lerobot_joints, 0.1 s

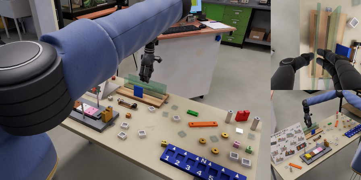R joints 99 21 -126 62 -67 27 -34, 958 -246 92, -9 2 -100, -97 24 9, 3, tips 0 -15 176, 15 10 177, -15 10 177. Torso joints 787. Base. Camera -160 -498 727, 81 24 -53, 29 -96 2
{"j1.pos": 99.2, "j2.pos": 20.7, "j3.pos": -126.4, "j4.pos": 61.8, "j5.pos": -66.9, "j6.pos": 26.9, "j7.pos": -33.5, "grip.pos": 2, "thumb_x.pos": 0.0, "thumb_y.pos": -15.1, "thumb_z.pos": 175.7, "index_x.pos": 15.2, "index_y.pos": 10.2, "index_z.pos": 177.5, "middle_x.pos": -15.2, "middle_y.pos": 10.1, "middle_z.pos": 177.4, "t1.pos": 786.8, "forward.pos": 0.0, "left.pos": 0.0, "turn_left.pos": 0.0}

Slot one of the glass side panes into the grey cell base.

{"j1.pos": 99.5, "j2.pos": 20.8, "j3.pos": -126.3, "j4.pos": 62.0, "j5.pos": -67.1, "j6.pos": 27.0, "j7.pos": -33.5, "grip.pos": 0, "thumb_x.pos": 0.0, "thumb_y.pos": 2.5, "thumb_z.pos": 167.9, "index_x.pos": 15.2, "index_y.pos": -3.2, "index_z.pos": 171.0, "middle_x.pos": -15.2, "middle_y.pos": -3.1, "middle_z.pos": 171.6, "t1.pos": 787.0, "forward.pos": 0.0, "left.pos": 0.0, "turn_left.pos": 0.0}
